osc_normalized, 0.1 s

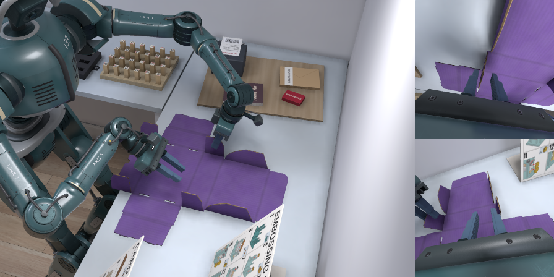R 485 7 107, 77 17 -61, 17 -98 -5, 28. L 512 205 69, -29 -5 -96, 16 -99 1, 28. Base. Camera 942 -793 1170, -30 64 -71, 90 44 2

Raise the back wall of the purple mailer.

[-0.083, -0.036, 0.013, 0.000, -0.074, -0.010, 0.49, 0.017, 0.002, -0.029, -0.023, 0.112, -0.001, 0.49, 0.000, 0.000, 0.000]
